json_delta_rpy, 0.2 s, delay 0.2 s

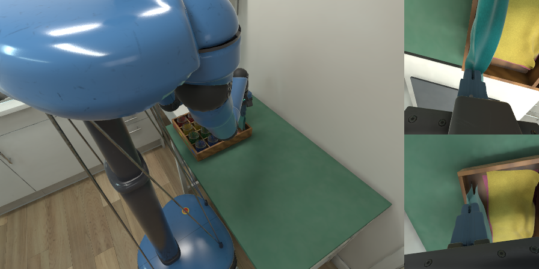R 495 126 145, 14 -1 -99, -99 5 -14, 2. L 506 323 146, 15 15 -98, -99 5 -14, 2. Base. Camera -114 -553 920, 33 62 -71, 84 -53 -7

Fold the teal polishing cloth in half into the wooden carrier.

{"right": {"position": {"x": 10.0, "y": -0.8, "z": -1.8}, "grip": 0.00}, "left": {"position": {"x": 9.9, "y": -0.5, "z": -1.8}}}
